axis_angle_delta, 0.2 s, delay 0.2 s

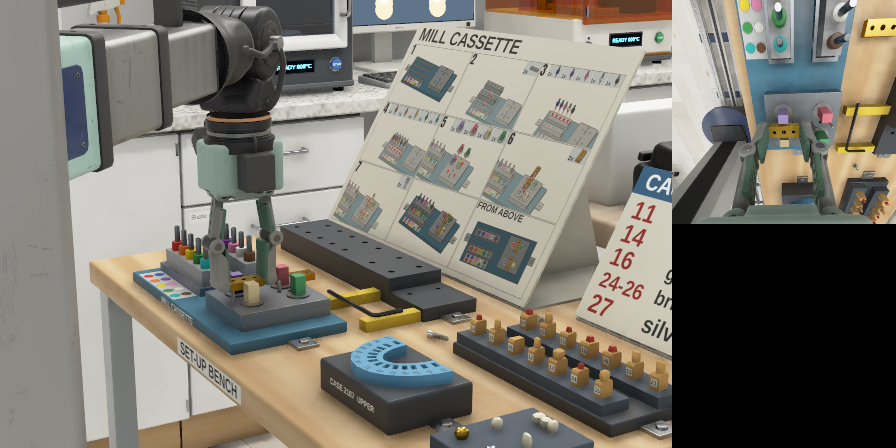R 446 -482 58, -1 0 -100, 0 -100 0, 38. Camera -529 -24 390, 84 -49 -25, -50 -86 -1

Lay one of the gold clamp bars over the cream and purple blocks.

position: 0.0 0.0 -0.6; rotation: 0.05 -0.13 0.99 0.1; gripper: 3.0
